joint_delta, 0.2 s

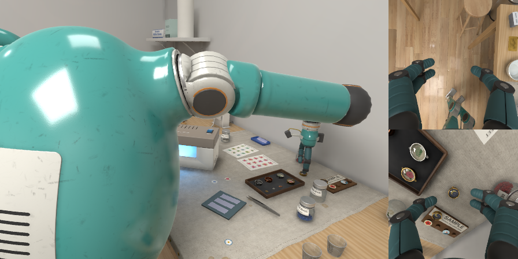R joints 44 80 -37 75 84 -78 11, 459 -554 800, 0 -1 -100, 99 -14 1, 62, tips 0 -39 140, 12 40 142, -12 40 142. L joints 57 119 -47 135 -100 66 -2, 378 441 982, 34 25 -91, 64 -77 2, 69, tips 0 43 144, 12 -43 145, -12 -43 145. Torso joints 452. Base. Camera -426 -311 1226, 92 19 -33, 20 -98 1

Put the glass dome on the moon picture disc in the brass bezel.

R452598516649507555592507t500497504i500503503m500504503 L502505501501503497499499t500500500i500500500m500500501 T499 B500500500
